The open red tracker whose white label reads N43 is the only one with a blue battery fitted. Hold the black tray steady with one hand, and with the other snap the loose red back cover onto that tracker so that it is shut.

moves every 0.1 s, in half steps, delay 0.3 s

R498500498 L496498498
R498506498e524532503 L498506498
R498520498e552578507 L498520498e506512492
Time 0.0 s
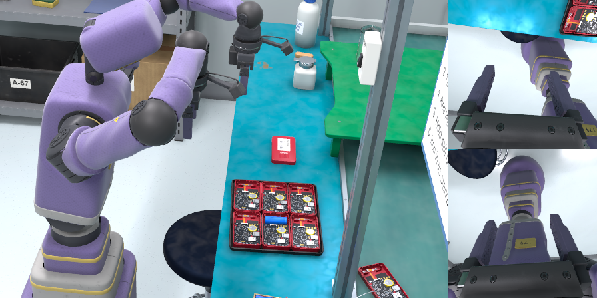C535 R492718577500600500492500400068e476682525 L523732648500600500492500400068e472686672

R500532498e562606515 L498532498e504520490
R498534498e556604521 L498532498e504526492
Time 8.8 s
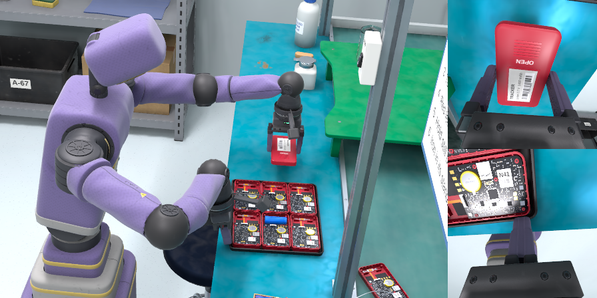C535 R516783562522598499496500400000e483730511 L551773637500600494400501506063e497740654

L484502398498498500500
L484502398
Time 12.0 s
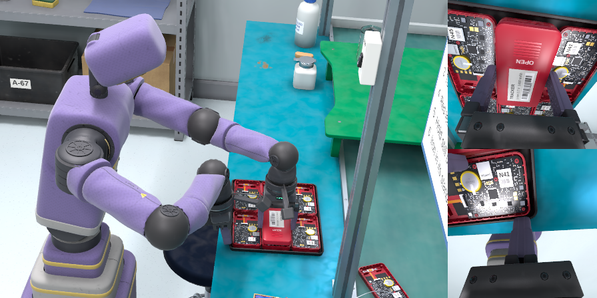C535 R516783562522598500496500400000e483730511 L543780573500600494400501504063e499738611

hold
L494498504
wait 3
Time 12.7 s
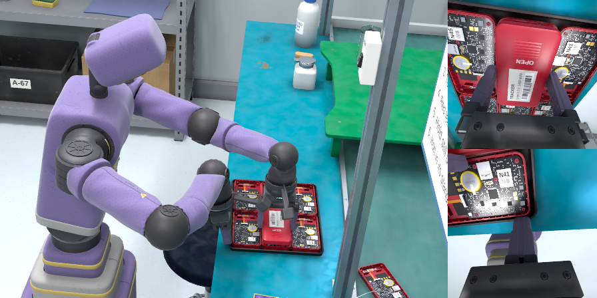C535 R516783562522598500496500400000e483730511 L543780573500600494400501504063e499738611

L496510504
L496514504
L496518504
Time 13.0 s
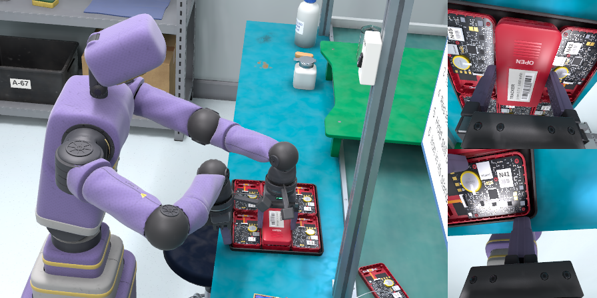C535 R516783562522598500496500400000e483730511 L543780573500600494400501504063e499738611

L496518504
hold
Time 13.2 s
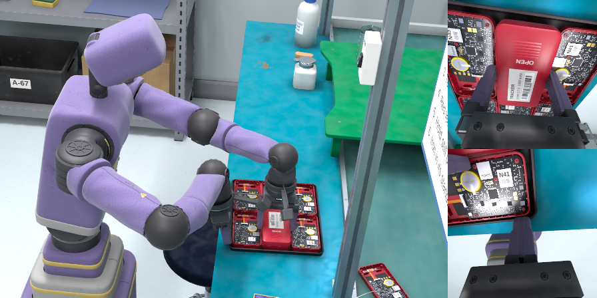C535 R516783562522598500496500400000e483730511 L543781573500600493400500504063e499739611

L496508502
L496500502
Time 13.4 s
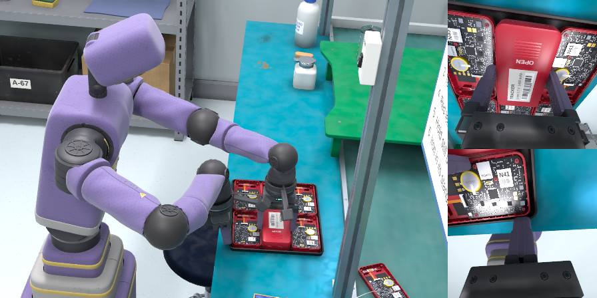C535 R516783562522598500496500400000e483730512 L543781573500600493400501504063e499738611

L496494502
L496490504
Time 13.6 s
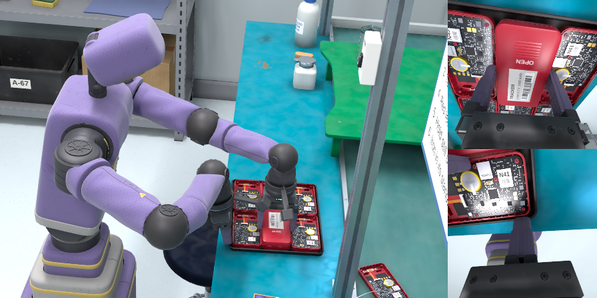C535 R516783562522598500496500400000e483730512 L543781573500600493400500504063e499738611

L494490504
L494494502
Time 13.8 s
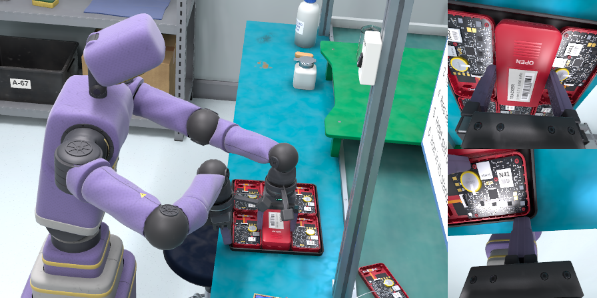C535 R516783562522598499496500400000e483730512 L543781573500600493400500504063e499739611

hold
hold
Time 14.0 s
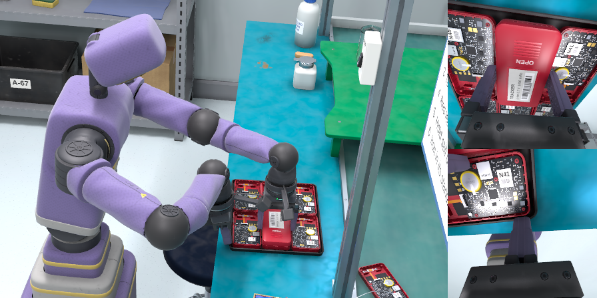C535 R516783562521598500496500400000e483730512 L543780573500600494400501504063e499738611

L496502504
L496506504498500500510
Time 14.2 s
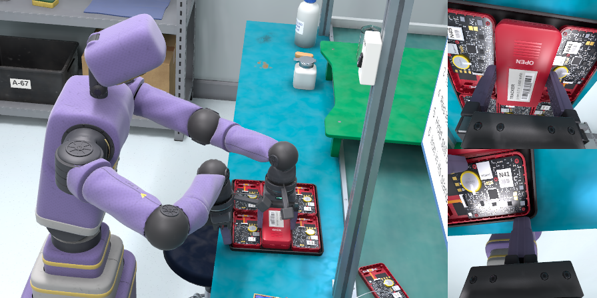C535 R516783562522598500496500400000e483730511 L543780573500600494400501504063e499738611

hold
L494500502
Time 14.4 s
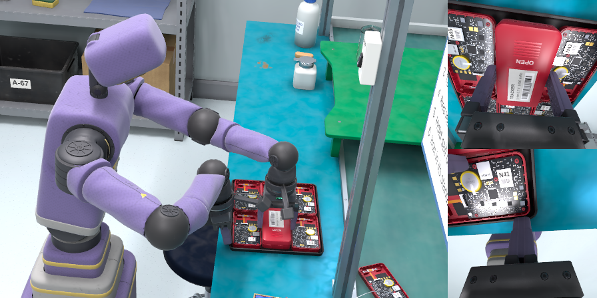C535 R516783562522598500496500400000e483730511 L543780573500600494400501504063e499738611

hold
R496506500 L496496504
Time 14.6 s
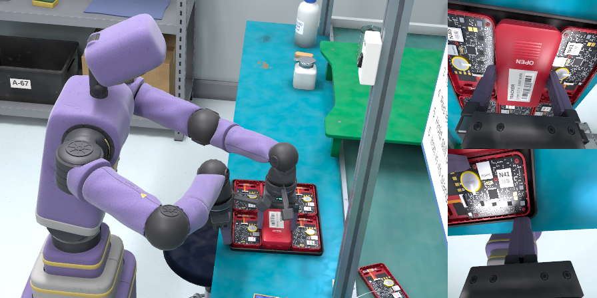C535 R516783562522598500496500400000e483730511 L543781573500600493400501504064e499739612

R496494500 L496480504
R496476498500500502527 L492460508
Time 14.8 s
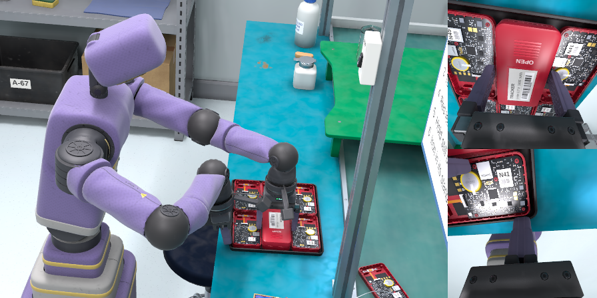C535 R516783562522598500496500400000e483730511 L543781573500600493400501504068e499739612

R492448492 L481438524
R486430486500500500540 L471428541e517490550
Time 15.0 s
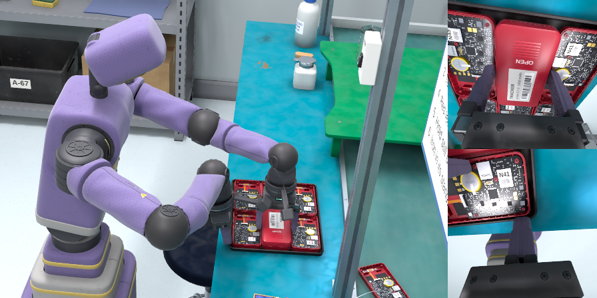C535 R516783562522598500496500400000e483730511 L543781573500600493400501504068e499739612

R480434480500500500539 L467436553e514490564
R479446471498500500539 L465452557e510490566
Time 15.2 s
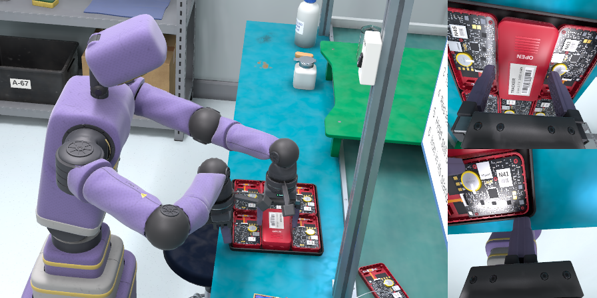C535 R516781562521598500496500400001e483729511 L543776573500600493400501504068e500738613

R479456471 L467464551e507488558
R482466480 L473474541e503486544
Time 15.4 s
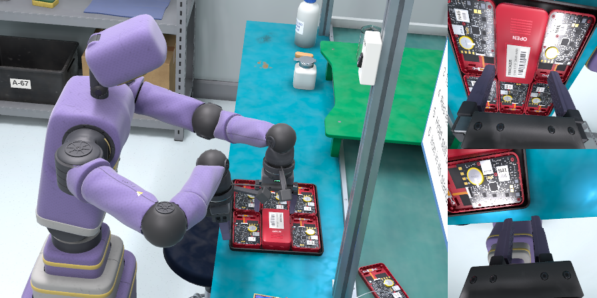C535 R514773560521598500496501400029e481725509 L540768577501600493400501504068e501737619

R490482490 L483486526
R496494496
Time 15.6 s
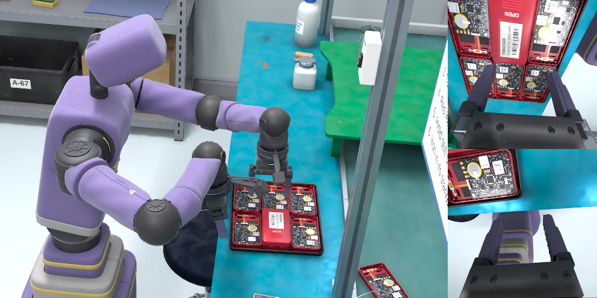C535 R512767557521598500497500400058e478722506 L537763583501600493400502504068e503737627

hold
hold
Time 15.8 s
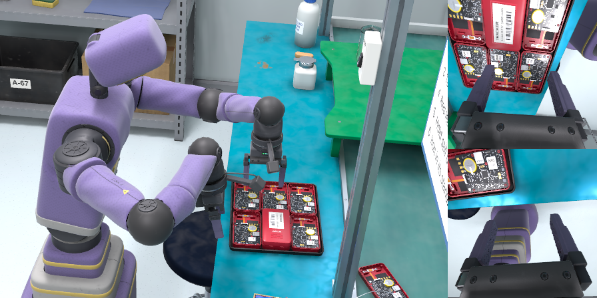C535 R510763554521598499497500400068e476720504 L534760588501600493400501504068e503735632

hold
hold
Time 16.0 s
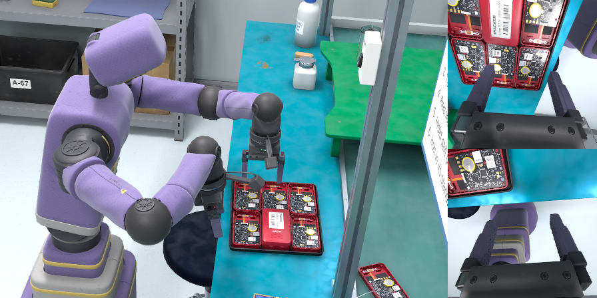C535 R510763553521598499496500400068e475720504 L534759589501600493400501504068e503735633

R498498504 L498498500
hold
L498500502
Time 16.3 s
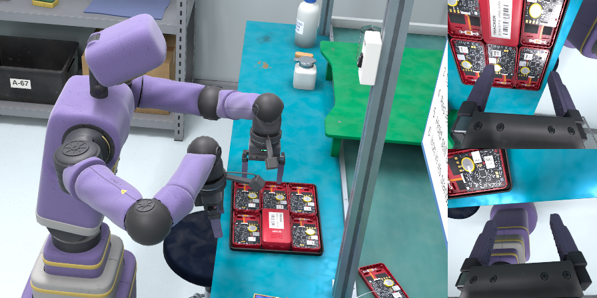C535 R510763553521598499496500400068e475720504 L534759589500600493400501504068e503735633

L498500502
hold
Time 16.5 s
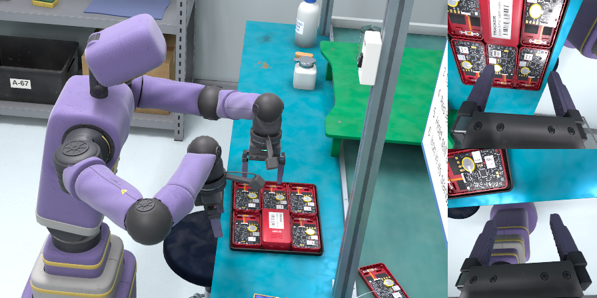C535 R510763554521598499496500400068e475720504 L534759588500600493400501504068e503735633

hold
hold
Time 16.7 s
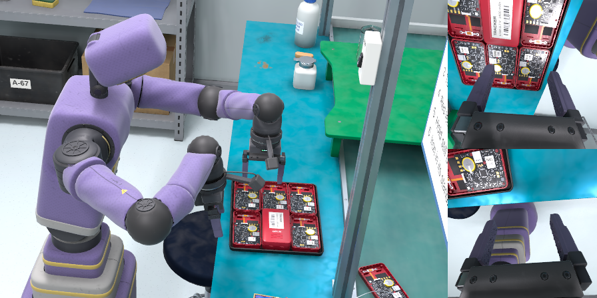C535 R510763554521598499496500400068e475720504 L534759588500600493400501504068e503735633

hold
hold
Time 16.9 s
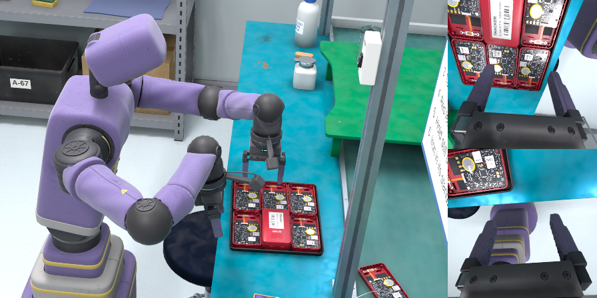C535 R510763554521598499496500400068e475720504 L534759588500600493400501504068e503735633

hold
hold
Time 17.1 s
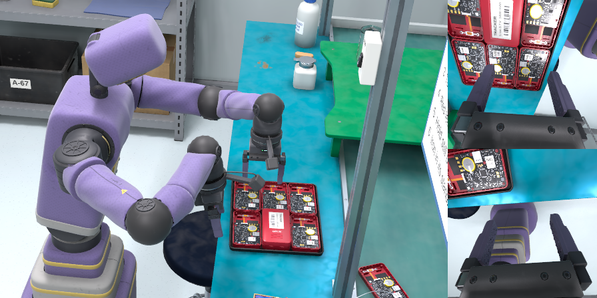C535 R510763554521598499496500400068e475720504 L534759588500600493400501504068e503735633

hold
hold
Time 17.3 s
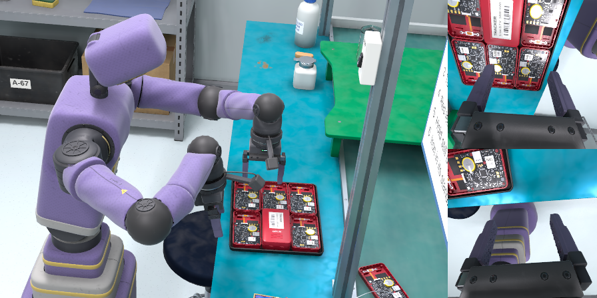C535 R510763554521598499496500400068e475720504 L534759588500600493400501504068e503735633

done
